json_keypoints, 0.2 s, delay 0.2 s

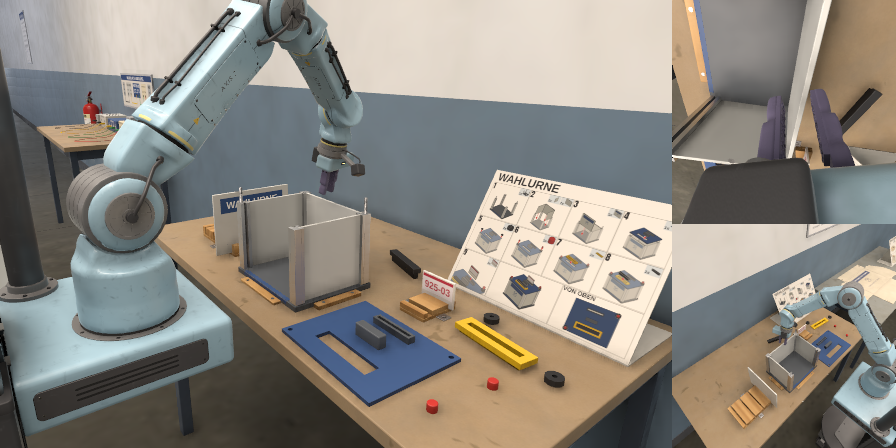R 570 186 1019, -7 22 -97, 94 34 0, 22. Camera -97 -738 1297, 58 76 -31, 80 -60 1
{"arm": {"points": [578.5, 160.3, 1135.8, 549.7, 179.2, 1019.0, 589.3, 193.4, 1019.1]}}

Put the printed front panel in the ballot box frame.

{"arm": {"points": [551.9, 271.2, 1133.5, 526.2, 266.6, 1014.5, 554.2, 297.9, 1014.7]}}
